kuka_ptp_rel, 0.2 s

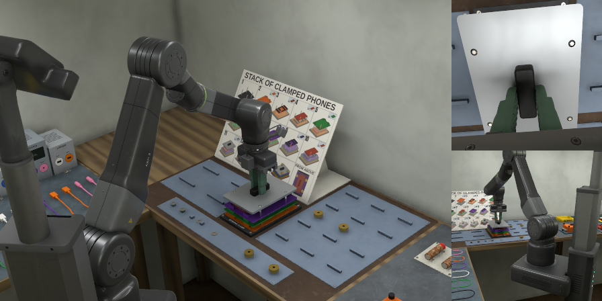R joints 25 44 78 0 58 16, 523 -293 85, 0 0 -100, -66 -75 0, 20. Torso joints 472. Camera -1004 -496 1038, 87 16 -47, 15 -99 -7

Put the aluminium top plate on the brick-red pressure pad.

PTP_REL {A1 0.01, A2 0.14, A3 0.15, A4 0.00, A5 -0.29, A6 -0.01}
GRIP(0.0)
